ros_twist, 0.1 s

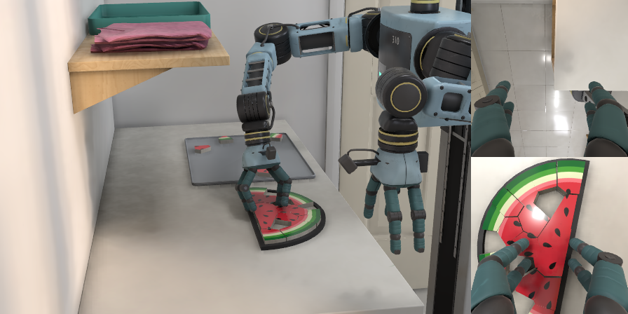R 415 44 33, -7 32 -95, 98 20 -1, 59, tips 19 -38 131, 19 38 131, -19 38 132, -19 -38 132. L 282 480 162, 0 0 -100, 0 -100 0, 112, tips 19 66 131, 19 -66 131, -19 -66 131, -19 66 131. Base. Camera 637 1388 602, -11 -94 -32, -99 12 -2

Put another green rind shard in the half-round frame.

right_twist: {linear: {x: -0.004, y: 0.003, z: 0.042}, angular: {x: 0.00, y: 0.00, z: 0.00}}
right_gripper: {position: 0.045}
right_thumb: {thumb_x: 0.000, thumb_y: 0.123, thumb_z: 0.000}
right_index: {index_x: 0.000, index_y: -0.119, index_z: 0.000}
right_middle: {middle_x: 0.000, middle_y: -0.109, middle_z: -0.010}
right_ring: {ring_x: 0.000, ring_y: 0.109, ring_z: -0.005}
left_twist: {linear: {x: 0.000, y: 0.000, z: 0.000}, angular: {x: 0.00, y: 0.00, z: 0.00}}
left_gripper: {position: 0.112}
left_thumb: {thumb_x: 0.000, thumb_y: 0.000, thumb_z: 0.000}
left_index: {index_x: 0.000, index_y: 0.000, index_z: 0.000}
left_middle: {middle_x: 0.000, middle_y: 0.000, middle_z: 0.000}
left_ring: {ring_x: 0.000, ring_y: 0.000, ring_z: 0.000}
cmd_vel: {linear: {x: 0.000, y: 0.000}, angular: {z: 0.00}}
